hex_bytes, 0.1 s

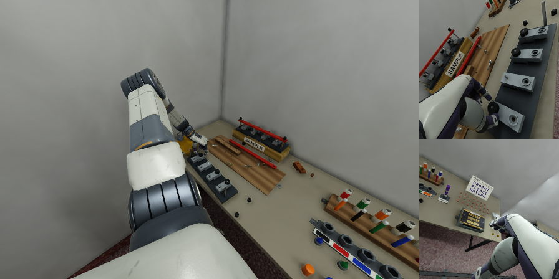R 462 176 -430, 0 100 0, 92 0 40, 96, tips 15 -12 123, 21 106 124, 4 106 125, -13 107 122, -28 104 102. L -51 556 622, 0 100 0, -100 0 5, 17, tips 15 -24 124, 15 -70 125, 6 -44 74, -10 -40 66, -21 -40 59. Base. Head 67 36. Camera 609, 0 59 81, 100 0 0

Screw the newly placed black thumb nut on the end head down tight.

800800800800800800000800800800800800800800800800800800800800800800800800800800800800E388017E1800802821800800800800800800800800800800800800800800800
